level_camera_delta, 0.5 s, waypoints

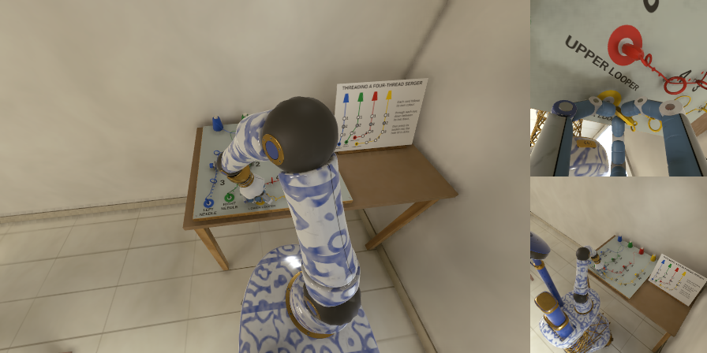R -7 631 397, 36 92 12, 88 -38 27, 11, tips 0 -13 132, 11 6 132, -12 6 132. Base. Head -6 51. Camera 1426, 0 78 62, 100 0 0

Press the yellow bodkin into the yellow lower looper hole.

R500502500500500500497t500500499i498500499m502500499 B500500500 E501500
